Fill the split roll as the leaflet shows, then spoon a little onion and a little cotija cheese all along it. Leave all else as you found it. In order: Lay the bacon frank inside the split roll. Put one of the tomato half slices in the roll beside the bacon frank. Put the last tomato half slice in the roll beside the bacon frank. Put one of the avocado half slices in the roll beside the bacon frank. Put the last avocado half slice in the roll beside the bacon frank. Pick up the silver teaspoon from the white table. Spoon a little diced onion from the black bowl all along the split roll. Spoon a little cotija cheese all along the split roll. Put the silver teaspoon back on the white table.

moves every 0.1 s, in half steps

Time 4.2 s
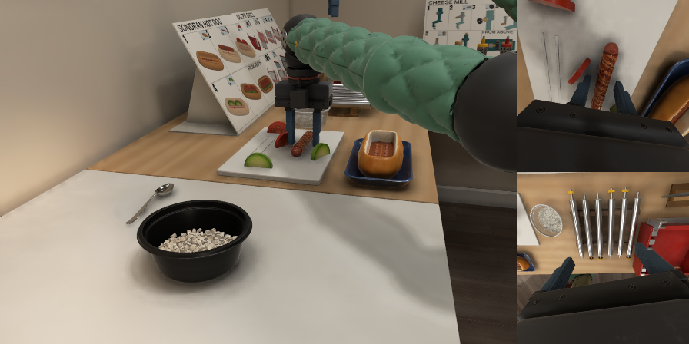C523 R556518575500600500509500600110e677488605 L527577470501600500594499466042e570529351

L502496496501502503478
hold
L503498499500500500500
L503498499500500500497
L503498499500500500500
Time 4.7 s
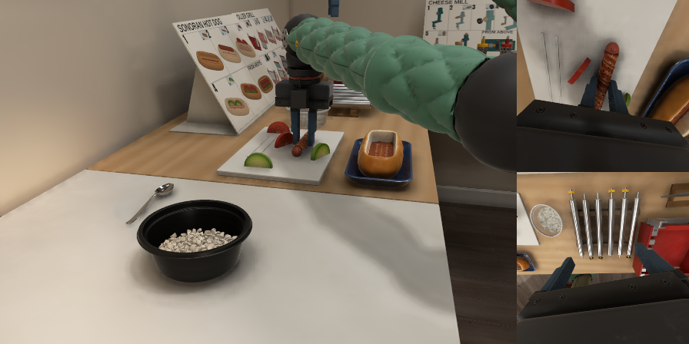C523 R556518575500600500509500600110e677488605 L527577470500600500594500466021e570529351

hold
hold
L501476498
L504450497
L506422496e504466515
L513412491e506458510
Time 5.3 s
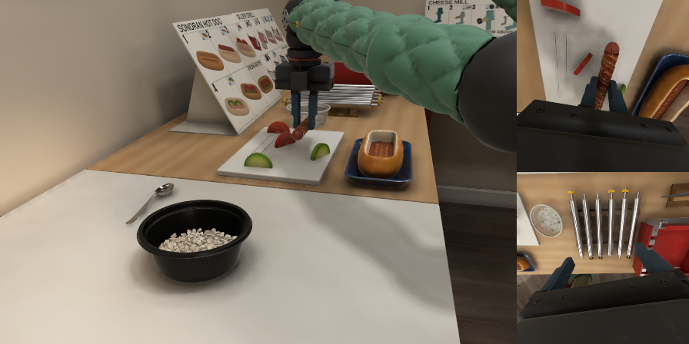C523 R556518575500600500509500600110e677488605 L527565470500600500594500466021e571524351

L541424471500498500500e507468481
L572456451500496500500e508484453
L587480438500496500500e511496434
L593494435501496498500e512504432
L592498437501496498500
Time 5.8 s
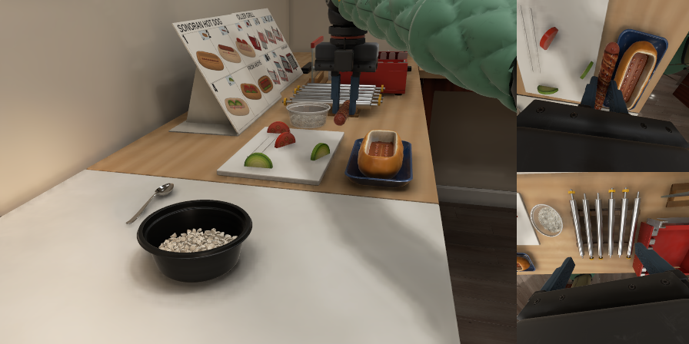C523 R556518575500600500509500600110e677488605 L547557456500600501595501469021e575518335

L584498444498496499500
L570498455
L553500466499498497500
L530506479501498498500
L512512490
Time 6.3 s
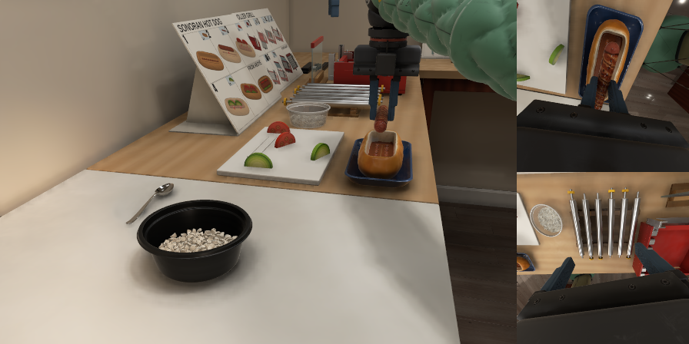C523 R556518575500600500509500600110e677488605 L561558447500600500596501471021e578519323

L504508496
hold
hold
hold
L506514501e496508509
L507532504e493518510
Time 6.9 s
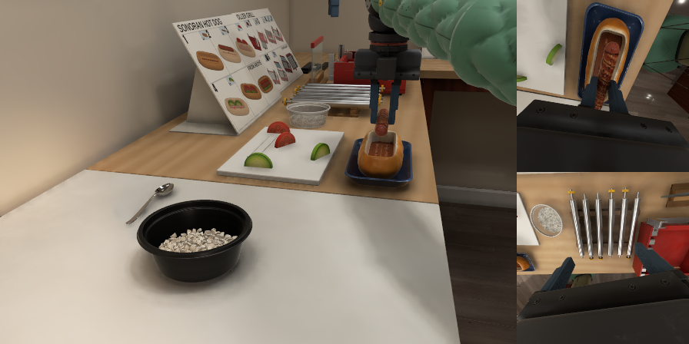C523 R556518575500600500509500600110e677488605 L561561447500600500596500471021e578520322

L507538504e492524512
L505536503
L504534500
L504530497
L503524499
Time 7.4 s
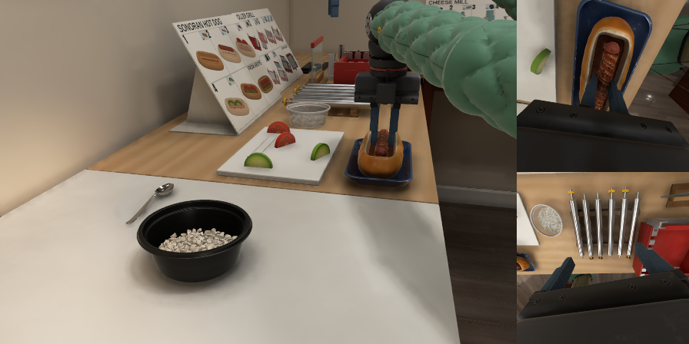C523 R556518575500600500509500600110e677488605 L562571448500600500596500471021e577525322

L503516499500500500503
L503508499
hold
hold
hold
hold
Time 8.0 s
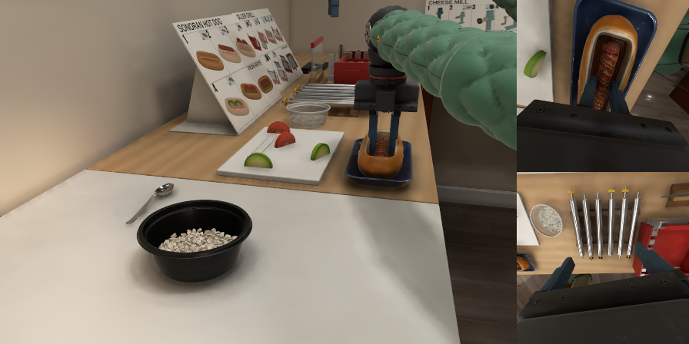C523 R556518575500600500509500600110e677488605 L562574448500600500596500471024e576527322

hold
L501472498
L497446501
L480432512500508500500e497466528
L458436526500516500497
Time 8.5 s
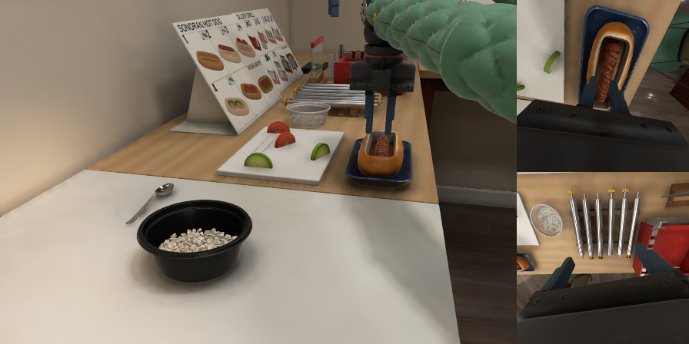C523 R556518575500600500509500600110e677488605 L559563450500600500594500467024e576522324

L429456543500526500500
L408486554500534500500
L397500562501536503500
L400500562501536503500e482510594
L403498559501536503500e486508596
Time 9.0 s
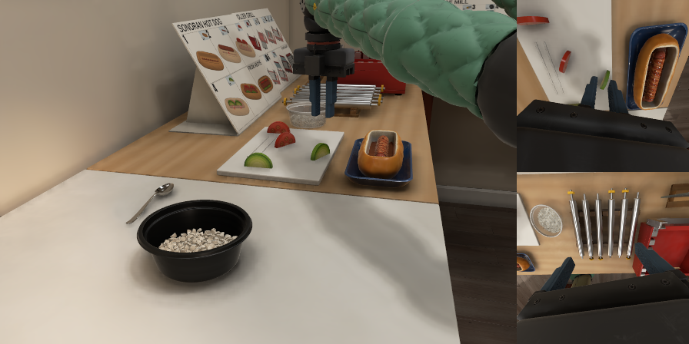C523 R556518575500600500509500600110e677488605 L533560466501600500579499439021e572522344

L407498556501534503500e488510599
L422498548501530503500e492508592
L442500536501522503500
L467506517501512503500
L488512505
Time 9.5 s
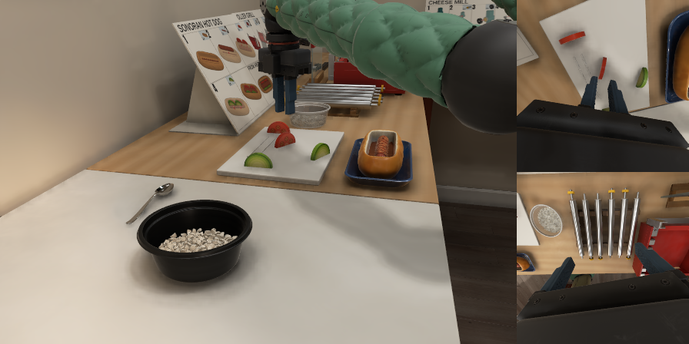C523 R556518575500600500509500600110e677488605 L517561476501600500566499425021e571523362

L498508499
hold
hold
L503514499
L501530498
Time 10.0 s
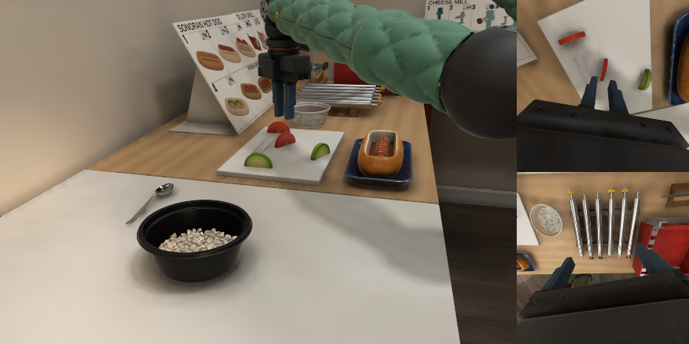C523 R556518575500600500509500600110e677488605 L517565476500600500565500424021e570524362

L501538498
L501538498502502501500
L503532499
L504520497500500500500e498514513
L503508499
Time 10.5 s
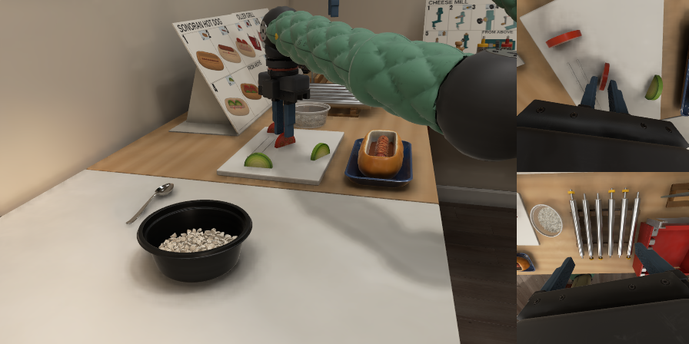C523 R556518575500600500509500600110e677488605 L516574476500600500565500424021e570530361

hold
hold
L504496497500500500488
hold
hold
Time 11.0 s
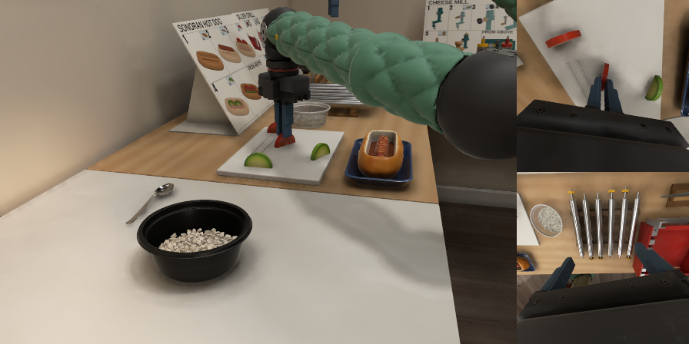C523 R556518575500600500509500600110e677488605 L516574476500600500565500424008e570530361

L501496498500500500497
hold
L503496499500500500503
hold
hold
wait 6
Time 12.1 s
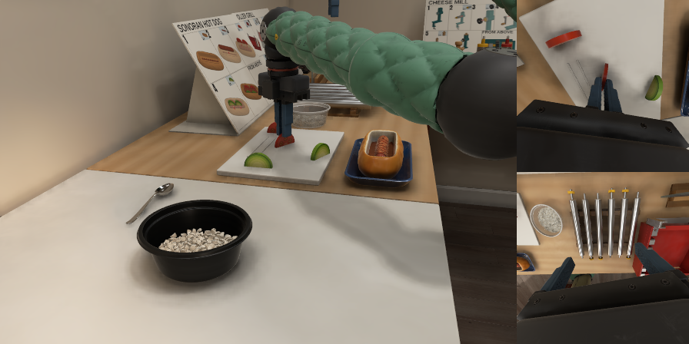C523 R556518575500600500509500600110e677488605 L516574476501600500565500424007e570529361

L501496498501500503506
hold
L504496497500500500500
hold
L503498499500500500495
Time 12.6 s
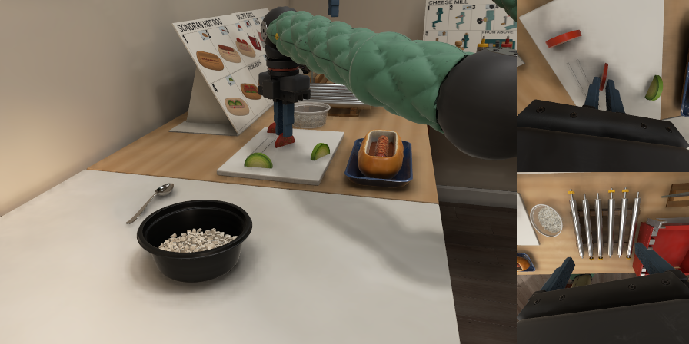C523 R556518575500600500509500600110e677488605 L516574476500600500565500424013e570529361

hold
hold
hold
hold
hold
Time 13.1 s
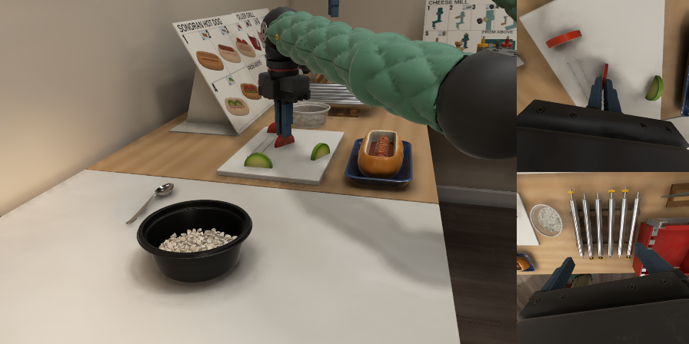C523 R556518575500600500509500600110e677488605 L516574476500600500565500424006e570529361

L501472498
L504444496
L518420487500494500500e505466503
L534418472500488500500e506460487
L557446448500476500500e507476450
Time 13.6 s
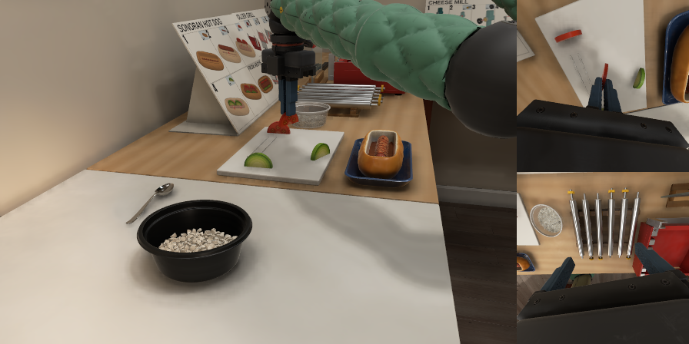C523 R556518575500600500509500600110e677488605 L519562474500600500567500426006e571521358

L582480427500466500500e506498420
L590494418500462500500e510504409
L595498418501462498500e514502409
L594498420501462498500
L590498424499464497500
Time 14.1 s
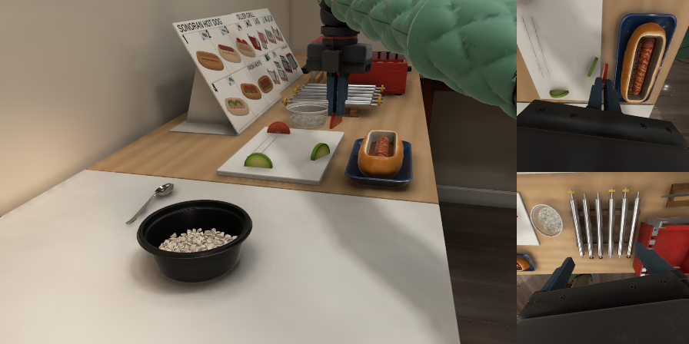C523 R556518575500600500509500600110e677488605 L543557453499600501589501454006e575519331

L574500437499470497500
L556502452499478497500
L534506472499486497500
L515512488
L506510496500498500500
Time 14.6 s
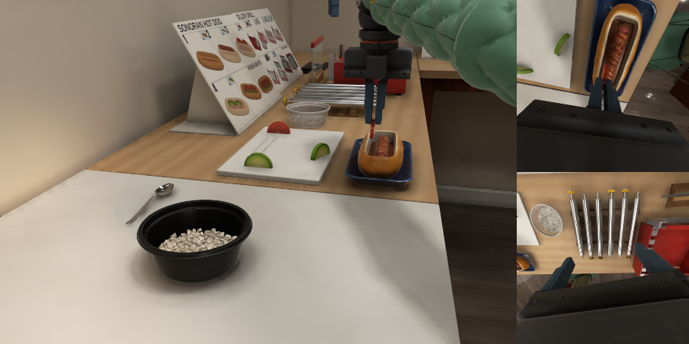C523 R556518575500600500509500600110e677488605 L556559442500600500596500471006e579520319

hold
L504496497500500500500
hold
L501500498e497500505
L500512496
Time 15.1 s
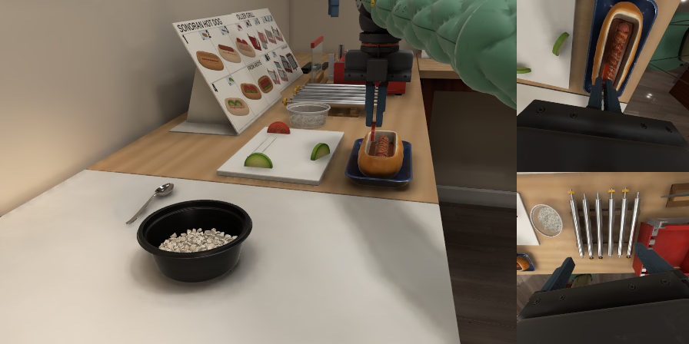C523 R556518575500600500509500600110e677488605 L556559442500600500596500471006e579520318

L499524493
L501530494
L502528496
L503524499
L503518499500500500509
